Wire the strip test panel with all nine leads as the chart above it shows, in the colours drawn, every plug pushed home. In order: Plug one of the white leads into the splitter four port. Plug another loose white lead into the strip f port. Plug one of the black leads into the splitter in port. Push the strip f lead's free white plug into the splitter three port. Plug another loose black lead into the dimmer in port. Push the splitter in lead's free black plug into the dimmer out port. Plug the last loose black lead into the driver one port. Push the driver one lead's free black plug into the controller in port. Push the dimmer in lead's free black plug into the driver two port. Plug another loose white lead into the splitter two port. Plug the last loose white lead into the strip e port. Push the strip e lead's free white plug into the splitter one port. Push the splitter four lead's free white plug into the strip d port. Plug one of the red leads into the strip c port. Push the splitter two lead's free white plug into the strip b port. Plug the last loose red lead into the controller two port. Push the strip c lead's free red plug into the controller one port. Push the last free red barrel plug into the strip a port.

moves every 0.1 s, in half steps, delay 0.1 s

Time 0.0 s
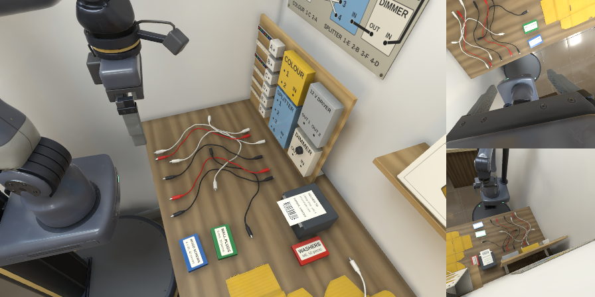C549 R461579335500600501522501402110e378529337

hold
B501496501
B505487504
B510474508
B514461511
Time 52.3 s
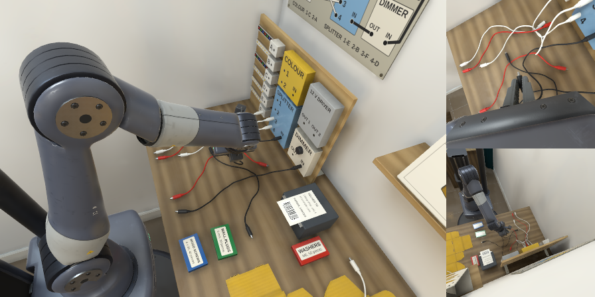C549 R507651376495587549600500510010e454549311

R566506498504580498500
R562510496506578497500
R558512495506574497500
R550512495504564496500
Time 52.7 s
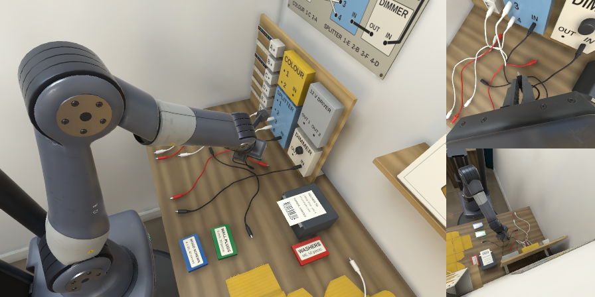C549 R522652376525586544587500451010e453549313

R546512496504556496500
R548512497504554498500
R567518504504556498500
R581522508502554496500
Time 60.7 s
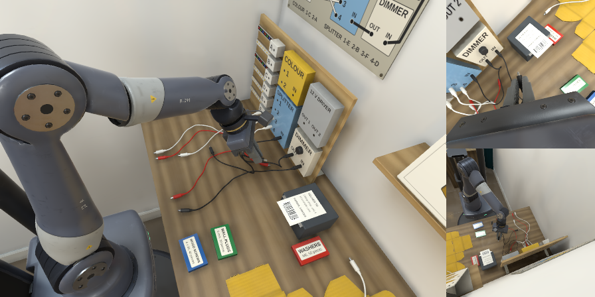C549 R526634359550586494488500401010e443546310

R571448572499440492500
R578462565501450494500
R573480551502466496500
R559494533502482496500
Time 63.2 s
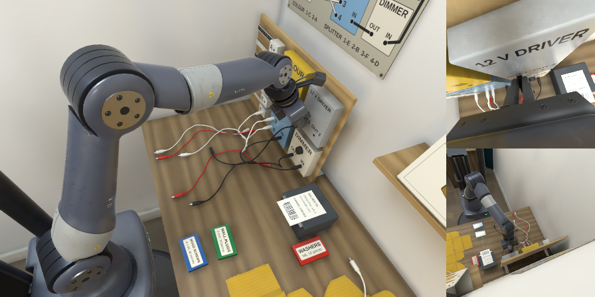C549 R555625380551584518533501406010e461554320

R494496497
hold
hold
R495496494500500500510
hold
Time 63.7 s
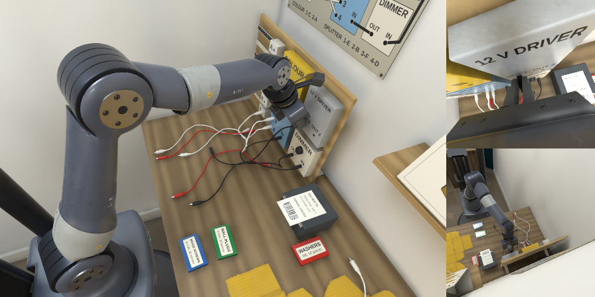C549 R555625380553583519533501406010e459553319

R496496496
hold
R498496498
R487482493
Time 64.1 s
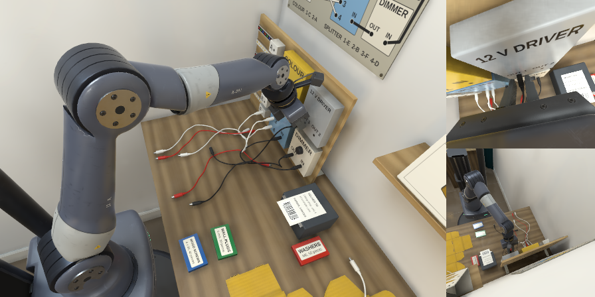C549 R554624380553583519533501406020e459553319

R471468491500496500500
R443466491498484504500
R417476492497470508500
R397498498493456513500
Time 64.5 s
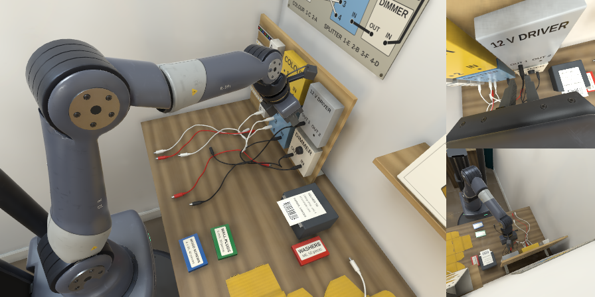C549 R545619379549584522541500409020e454550316

R388520503489444515500
R384534505487436515500
R388542507487434513500
R395556512491432509500
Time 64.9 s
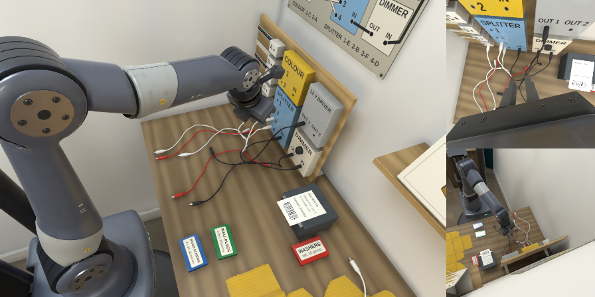C549 R521623379529590532574500433020e444546309

R405568519494430505500
R424580521500430502500
R438592526506430499500
R454598528510436499500
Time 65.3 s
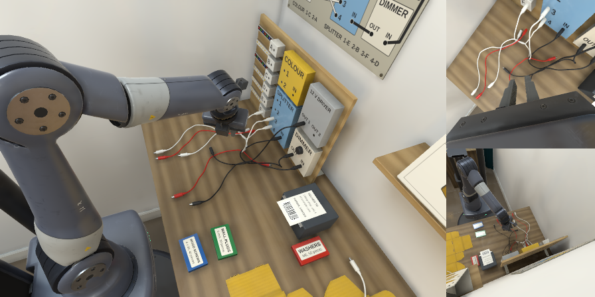C549 R503639383508591540598500479020e443546309

R463600532512440501500
R467600533512446501500
R471592535510456501500
R479572530506472501500
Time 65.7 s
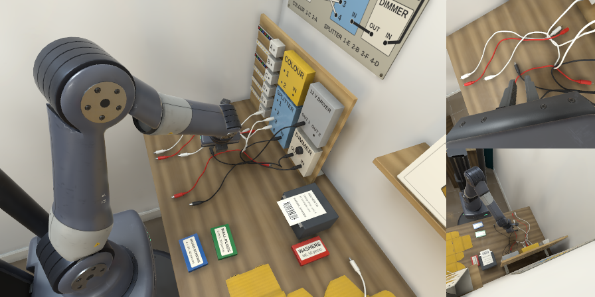C549 R495661391490588547598500521020e454551319

R488546521502488500500
R495520511502496498500
R496506504
hold
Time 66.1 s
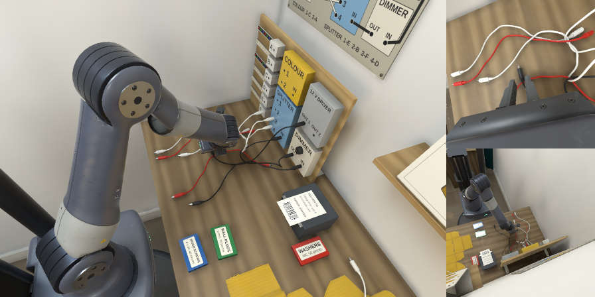C549 R492670395485587548595500530020e461557328

hold
hold
R498510504500500502500
R495520513
R494528517
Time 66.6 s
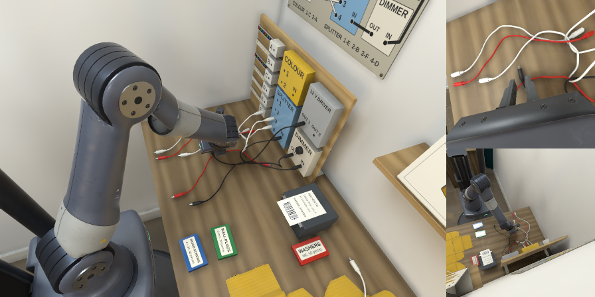C549 R492670396485587548595500530020e461557328

R496528516502500500500
R495526513
R497518508
R498508502
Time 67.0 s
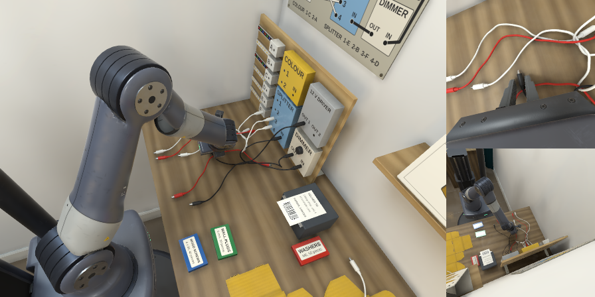C549 R491677400484586548595501530020e464561333

R500502500
hold
hold
hold
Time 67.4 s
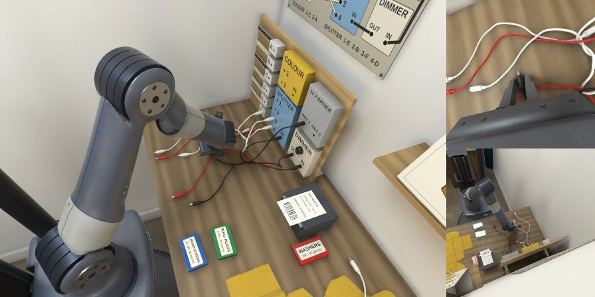C549 R491678400485586548595500530020e464562334

R498498498500500500480
hold
hold
hold
hold
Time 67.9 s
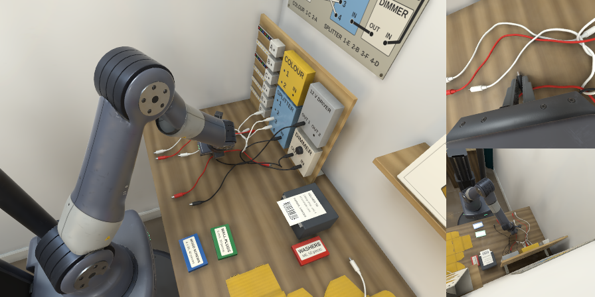C549 R491678400485586548595500530010e464561334

hold
R501488494
R505470485
R506450477500502500500
R510436475500506500500
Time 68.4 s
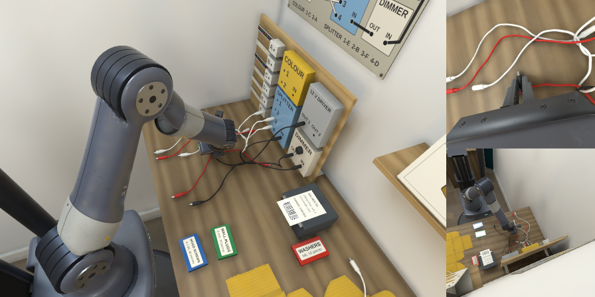C549 R492674399485586548595500530010e462558330

R514422475500520500500
R522410476498540500500
R526404481496556500500
R533400485496568500500
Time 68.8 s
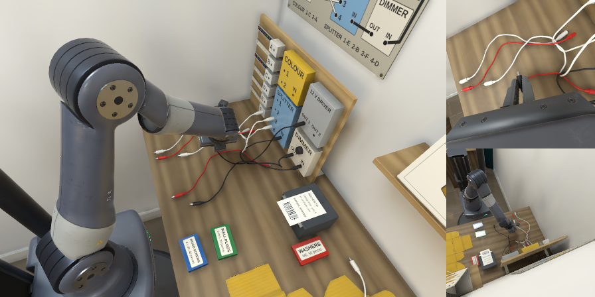C549 R495659394492587550599501514010e455552321

R541400490498576498500
R554400493498580500500
R564404496498580500500
R576412499500578500500
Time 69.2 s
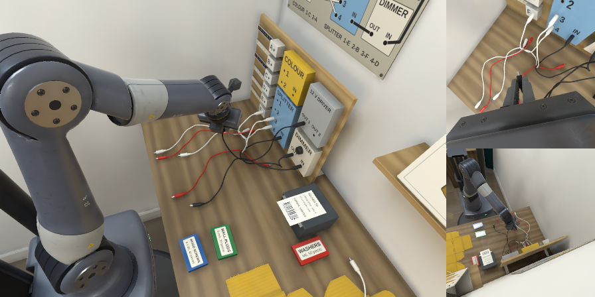C549 R503638392518588544592500461010e443546312

R583420502502574500500
R591428503502570500500
R595442509500562498500
R598458515500552498500
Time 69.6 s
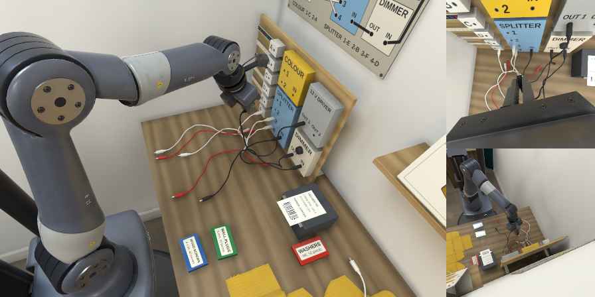C549 R521620392538588528559501419010e445547315

R586476516500536498500
R565490512502518498500
R541498508502506498500
R516500502
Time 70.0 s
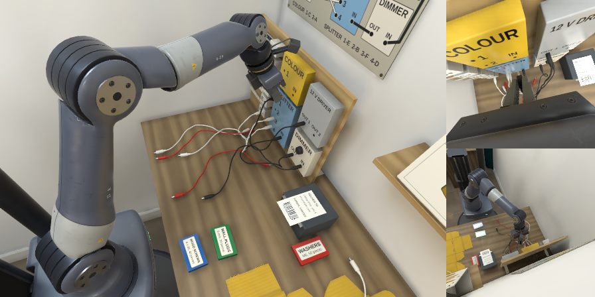C549 R539614396545588516534500406010e456554325

R502500500500500500500
hold
R500498498
R500498498
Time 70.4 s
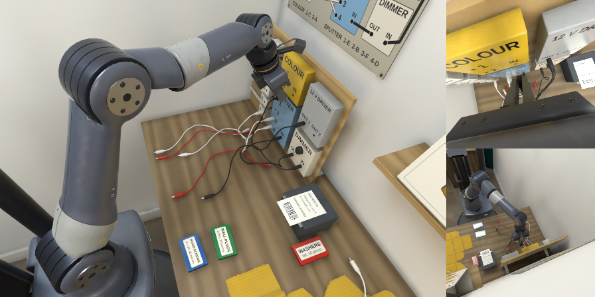C549 R542615397545588516533500406010e457555327

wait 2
R506498501504500496500
R512496503505502493500
R514496503
R514498503500500498500
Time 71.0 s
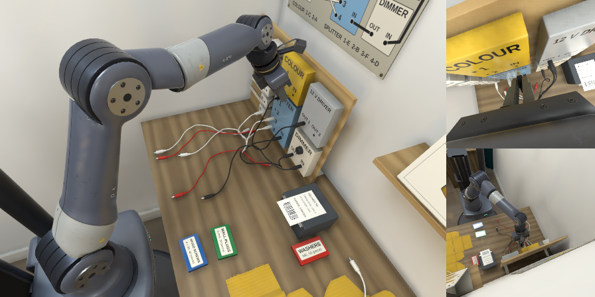C549 R543615397547586517533501405010e457555327

R512500503
R512498501
R514498503
R516498504502500498500
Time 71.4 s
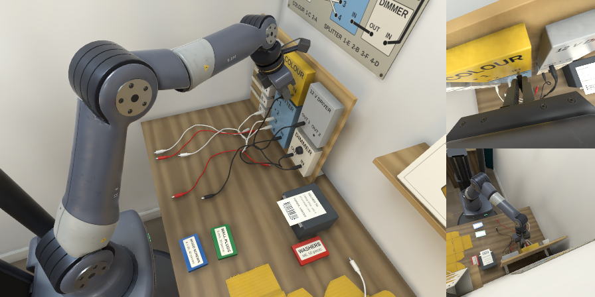C549 R546615398548586517533501405010e459556328

R520500504
R525502506
R523504506
hold
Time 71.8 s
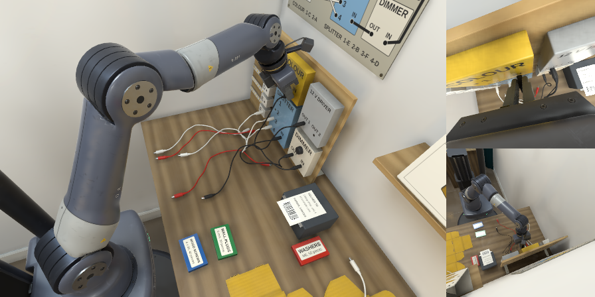C549 R548615399547587517533501405010e462558330

R506500499
R496496496
R493496495
hold
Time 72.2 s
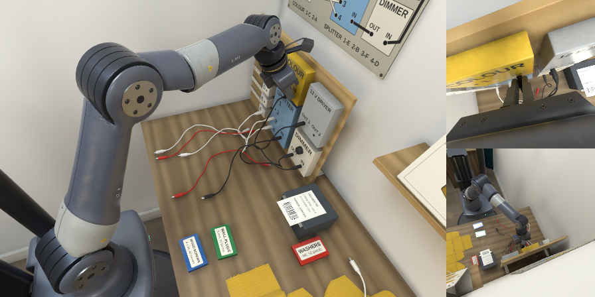C549 R548615399548586518533501406010e461557329

hold
R495494494500500500510
hold
hold
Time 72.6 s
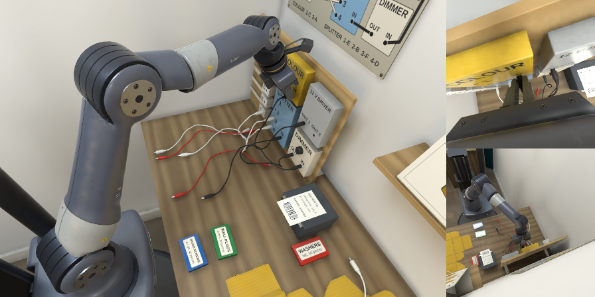C549 R548615399549586518533501406015e460557328

hold
R496496498
R487482495
R473466489500494502500
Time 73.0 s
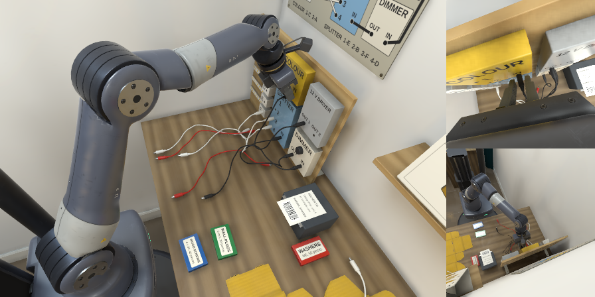C549 R547614399548586518533501406020e460557328

R449464475498478504500
R426476463496458504500
R411496452497438506500
R407518447495424509500
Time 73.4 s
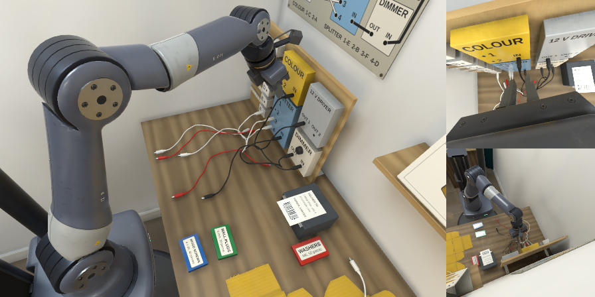C549 R532608391539587529559501420020e449549316

R404528445493420507500
R402530445491418507500
R405532447490416505500
R411534448492416503500
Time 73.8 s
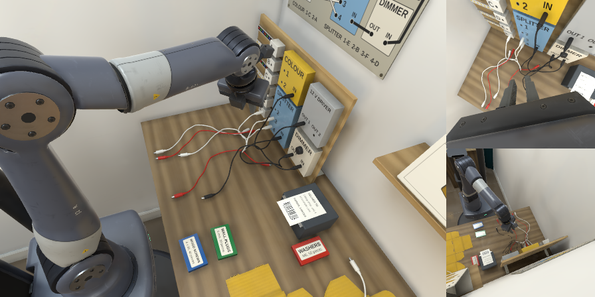C549 R514614381517590540592500460020e441545307

R423538451494416503500
R433542454494416503500
R446548457496416502500
R456552460500416502500
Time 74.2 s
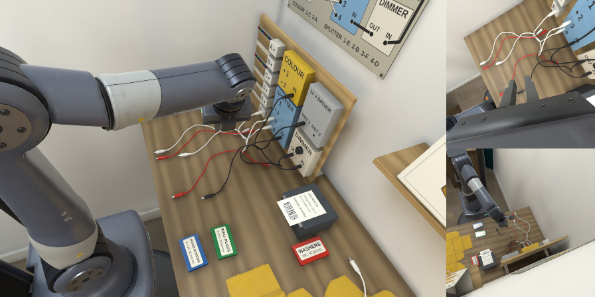C549 R498622372491592539598500521020e437544302

R468558463502414502500
R481560466504416504500
R495564470507418507500
R506568473507416509500
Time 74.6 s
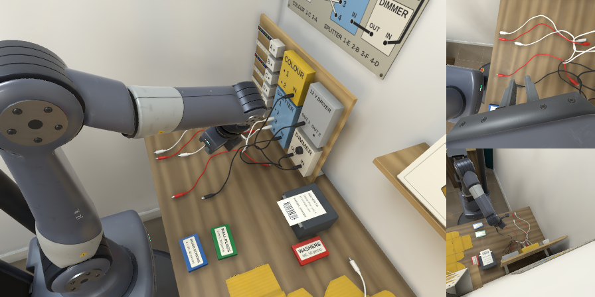C549 R492635364468590528567500575020e445546306

R512570477505416512500
R516572478503418512500
R516574478503418512500
R514578477501420514500
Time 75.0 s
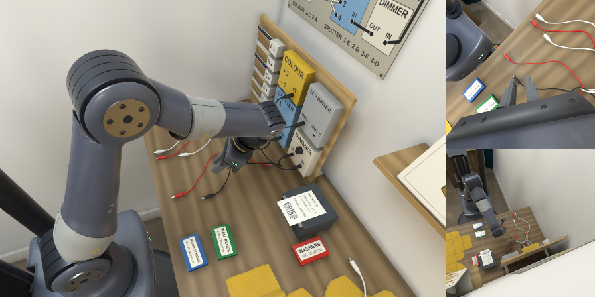C549 R495651359449586505511501599020e463554317

R500584474499434512500
R482588476499452508500
R470576479500474502500
R468560485
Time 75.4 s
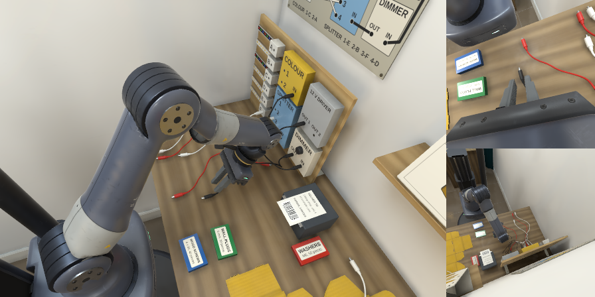C549 R494669355445582481468500595020e475565328

R475542488
R483528494500500500500
R492514497
hold
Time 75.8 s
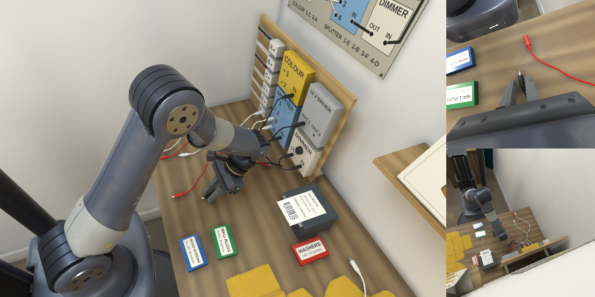C549 R489678353446582480466500594020e476567331

R498500498
hold
hold
R498500498500500500480
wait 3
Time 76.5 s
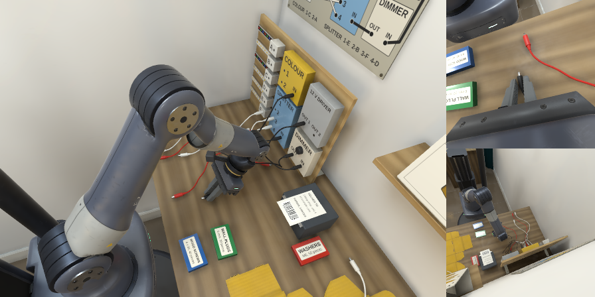C549 R489678353446582481466500594011e476567331

hold
R500500498
R504488500
R510470501
R516448502500506498500
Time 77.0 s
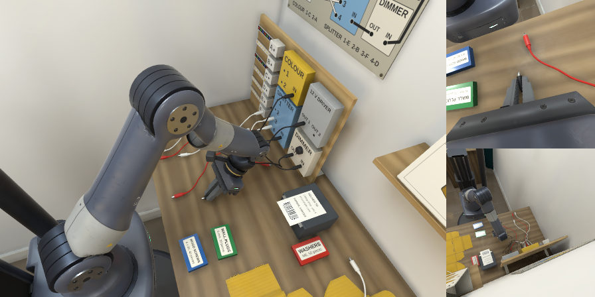C549 R489677353446582480466500594010e476567331

R521430506500514498500
R521428506502534498500
R520440504502560496500
R518450502501576494500
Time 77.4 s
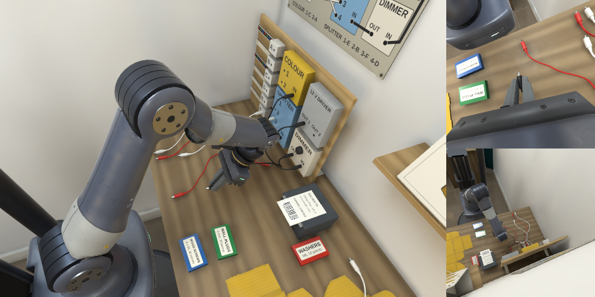C549 R494664354445583488478500598010e472562325

R518458500499580494500
R518460500499584494500
R520462502497584494500
R522462502497582494500
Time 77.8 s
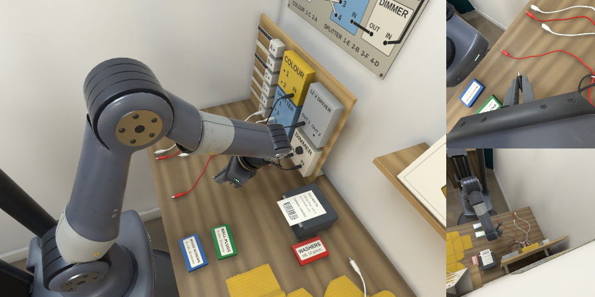C549 R498654355451585520537500593010e466554314

R528460503498582496500
R535460505498584498500
R539460506498582498500
R543460506500582498500
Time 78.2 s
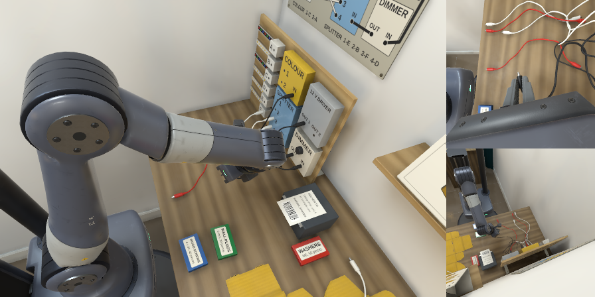C549 R504646356473587542585500553010e455548305

R549460507502582500500
R555460509502582500500
R559460510502582500500
R563460510504584498500
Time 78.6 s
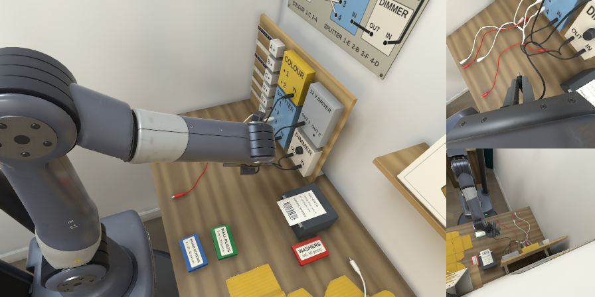C549 R515638358502587550600500495010e445545302

R567460510504584498500
R567460512506582495500
R567462512506578495500
R574466513504576496500
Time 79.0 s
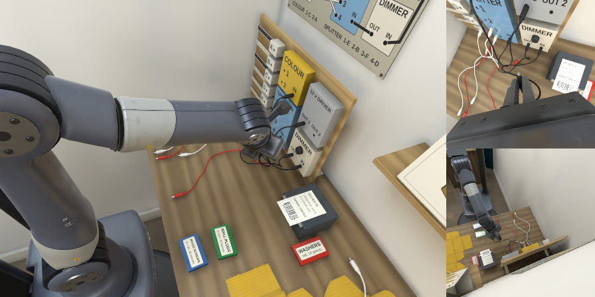C549 R529629360533585541578500438010e442545302

R586476518504568496500
R588486522504556496500
R568496518502532498500
R543502510
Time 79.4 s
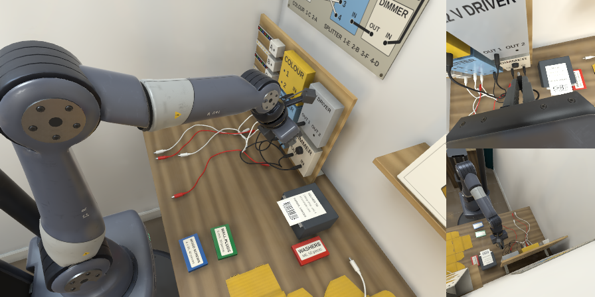C549 R547624365551583521538500408010e450547309

R518502502
R504500500500502500500
hold
hold
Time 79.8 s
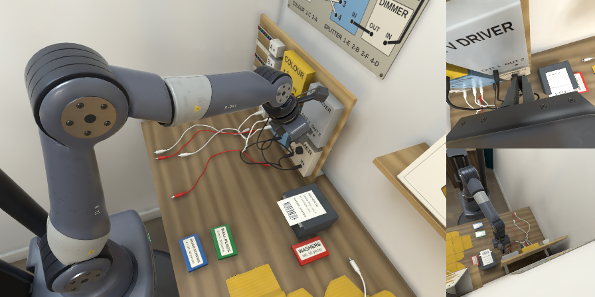C549 R553624366552583518533500406010e455549312

hold
R508498499502500500500
R516498502504500500500
R516500502
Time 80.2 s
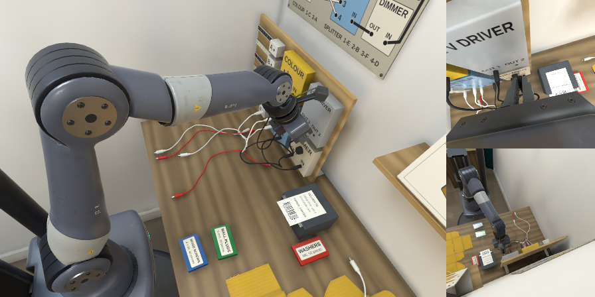C549 R554624367552583519533501406010e456550313

R514500503
R512498503
R512498503
R514498503
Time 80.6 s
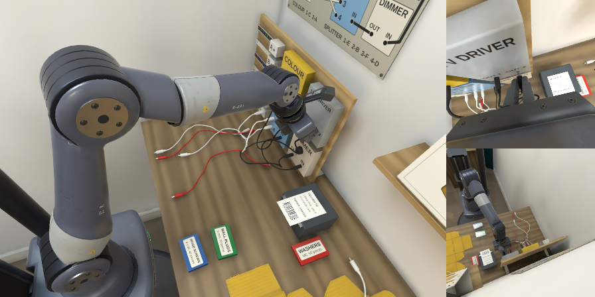C549 R557624368552583519533501406010e458551314

R518500502
R520500504
R522502504
R518504504
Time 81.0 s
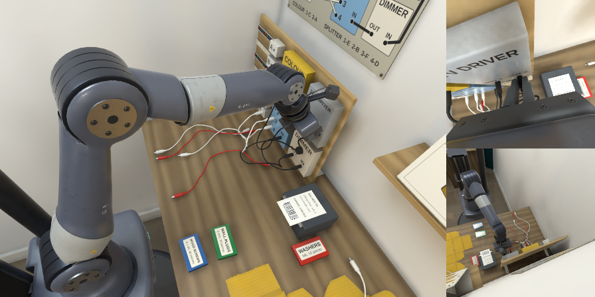C549 R559624369551584519533501406010e460552315

R516504502
R506500499
R496496496
R493496495
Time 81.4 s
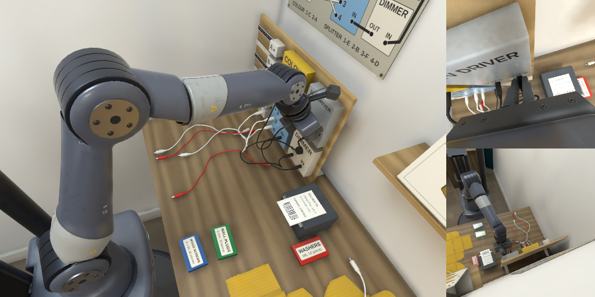C549 R559625369551584519533501406010e460552315

hold
hold
R495496494500502500511
hold
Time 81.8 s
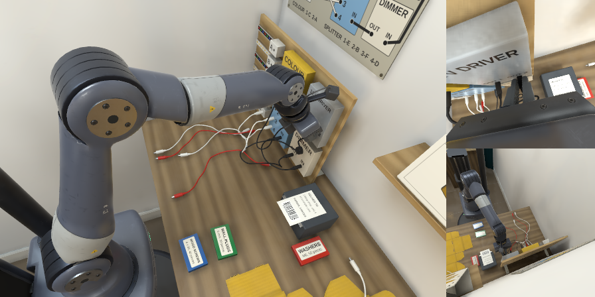C549 R559625369552583520533501406010e460552314

hold
hold
R498496498
R487482493500498500500
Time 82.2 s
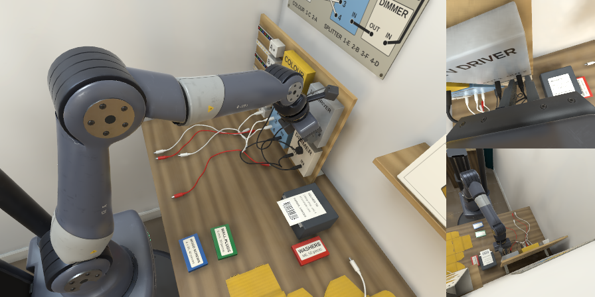C549 R558624368553583519532501405021e459551314

R476468484500496500500
R462466463500488500500
R454476440500478500500
R452498420500466500500
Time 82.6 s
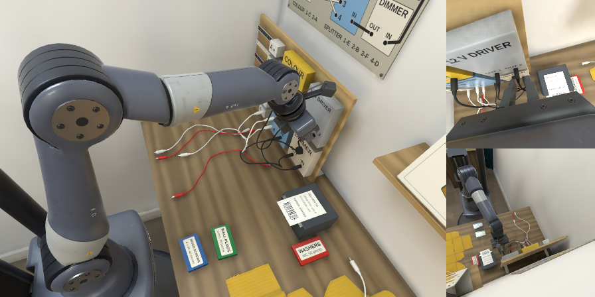C549 R552619363551583523539501408021e454549310

R457520412500460498500
R459532405500458498500
R463534405498456500500
R473538406500454500500
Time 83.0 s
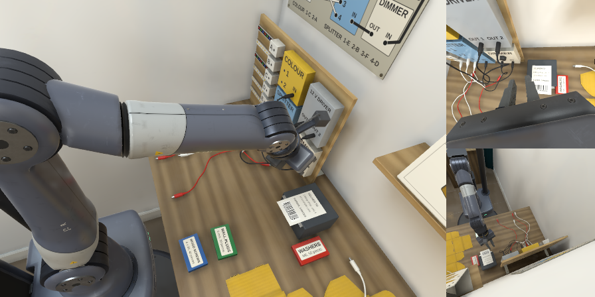C549 R543623343543582537564501423021e444545300

R487544407500452498500
R505550409502450498500
R522552418502452498500
R541558426502454498500
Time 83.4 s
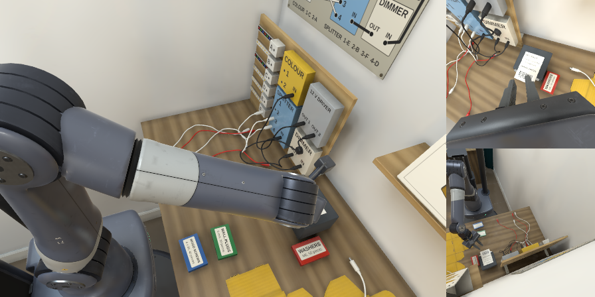C549 R542633324529581551587501450021e449546295

R552558435504456498500
R563558442504460498500
R569558447504462498500
R572556453504464500500
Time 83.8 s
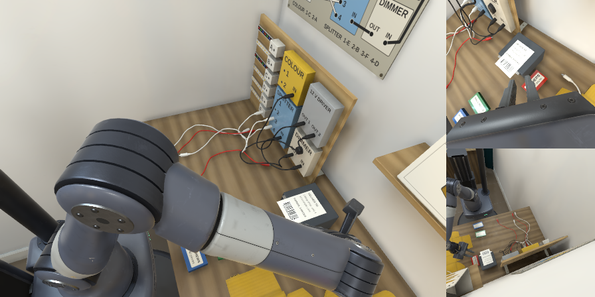C549 R555645310512579560598500480021e472556287

R574556455504468500500
R577556461504472500500
R579556462502476500500
R581556468502482498500
